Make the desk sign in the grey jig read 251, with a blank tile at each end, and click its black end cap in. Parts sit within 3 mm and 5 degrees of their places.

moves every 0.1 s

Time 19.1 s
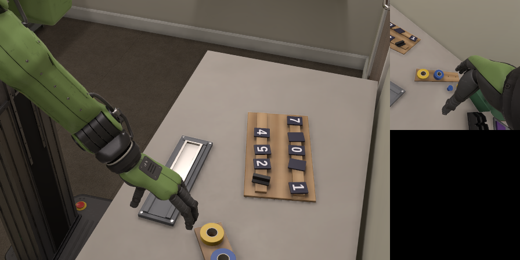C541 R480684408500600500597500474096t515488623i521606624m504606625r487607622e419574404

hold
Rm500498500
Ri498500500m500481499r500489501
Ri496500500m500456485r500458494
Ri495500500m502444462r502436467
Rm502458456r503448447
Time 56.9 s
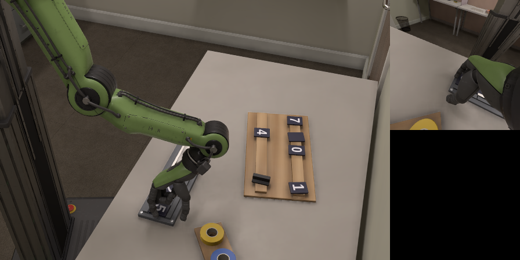C541 R481729442500593464404510525035t515512624i515581625m506544574r490540566e441656465

R510499527502501498500
R509500528502502499500
R510500526502502499500
R509500523502501499500
R508499518502501499500
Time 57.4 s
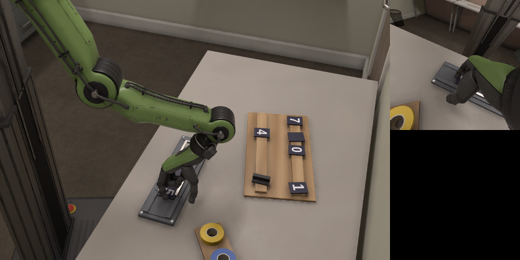C541 R485729455502595468405511528035t515512624i515581625m506544574r490540566e444656472

R509496510
R513490503
R521482500
R527477500501500500500
R525479499501500499500
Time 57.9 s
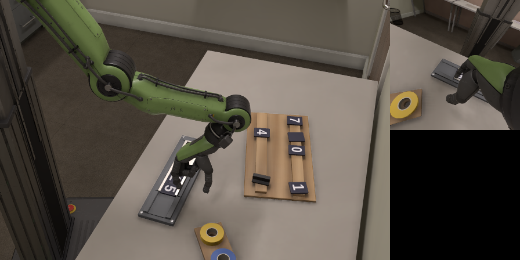C541 R495721457502595469405511529035t515513624i515581625m506544574r490540566e451652473

R517486500
R508493500
hold
hold
hold
R504498503498503498500
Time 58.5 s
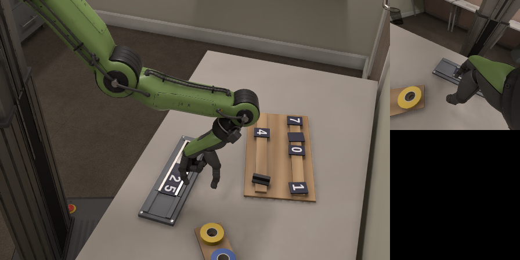C541 R498718457503595470405512529035t515513624i515581625m506544574r490540566e455649473

R509494506495507495500
R516488512492514491500
R522483517490519487500
R527479520490523484500
R529476520490526484500
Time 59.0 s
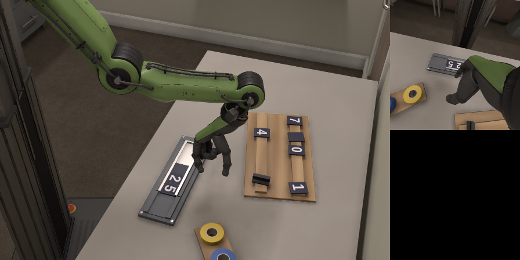C541 R508711463509589455420533550035t515513624i515581625m506544574r490540566e456649477

R531474521492527484500
R531473520494527483500
R525478518496525480500
R520482515498523477500
R516484513500520475500
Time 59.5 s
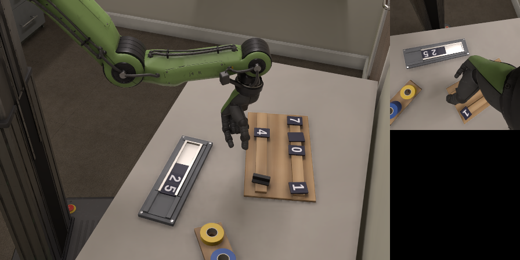C541 R522699472514580442466559573035t515513624i515581625m506544574r490540566e457649482

R517483513502518473500
R519483514504519474500
R522482514507521477500
R528481516509525487500
R533481519511528497500
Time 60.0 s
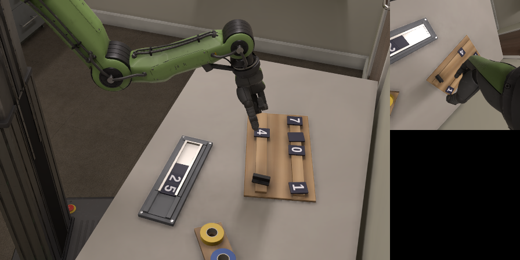C541 R533689479522578441521556581035t515513624i515581625m506544574r490540566e452652485

R537483519510528506500
R535486519509527509500
R532487519509527502500
R529488519510527492500
R527489518511527487500
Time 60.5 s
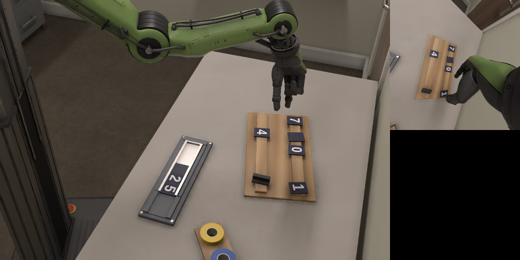C541 R550682489492588453558542570035t515513624i515581625m506544574r490540566e471636489

R528489517512527486500
R529490517514527486500
R529489517515526487500
R527488516516524488500
R524488514515522489500
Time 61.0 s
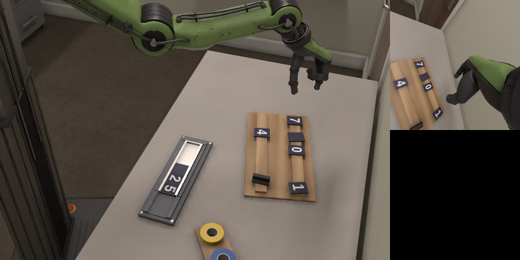C541 R566677498497598479591511540035t515513624i515581625m506544574r490540566e474633491

R518490511512516491500
R511492507508510494500
R505496504504505497500
R502499501
hold
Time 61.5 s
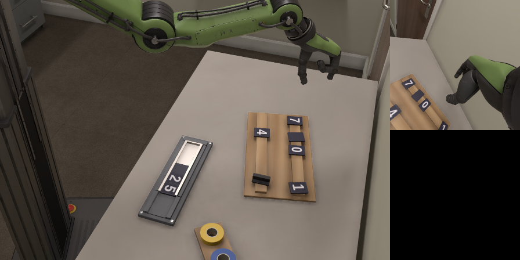C541 R571673502504600493597498524035t515513624i515581625m506544574r490540566e474632491

hold
B500500499
B500500490
B500500472
R499500499 B500500453
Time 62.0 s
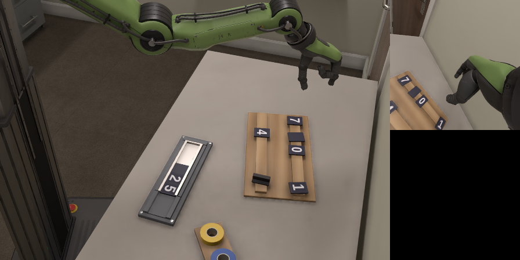C541 R570673493504600492598498519035t515513624i515581625m506544574r490540566e473632489

R499500497 B500500442
B500500440
B500500445
B500500458
B500500477
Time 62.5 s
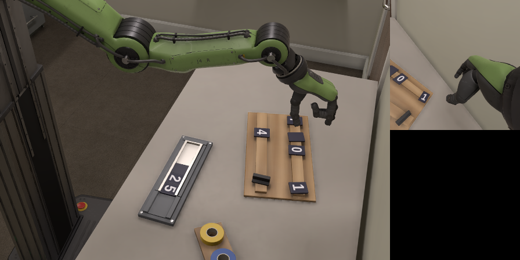C541 R560673459502600492600498500035t515513624i515581625m506544574r490540566e464632473

R501500502
R501500502
hold
hold
hold
